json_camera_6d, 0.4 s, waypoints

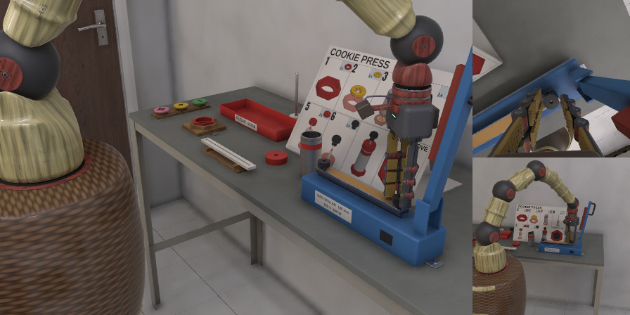R 305 63 963, 4 91 41, 8 40 -91, 33. Base. Camera 1385, -3 -91 -40
{"arm": {"position": [0.305, 0.063, 0.963], "rotation": [0.996, -0.068, 0.060, 0.082, 0.402, -0.912], "gripper": 0.033}, "base": [0.000, 0.000, 0.000]}

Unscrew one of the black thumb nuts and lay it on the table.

{"arm": {"position": [0.305, 0.064, 0.963], "rotation": [0.730, 0.251, -0.635, -0.682, 0.321, -0.657], "gripper": 0.033}, "base": [0.001, 0.001, 0.000]}
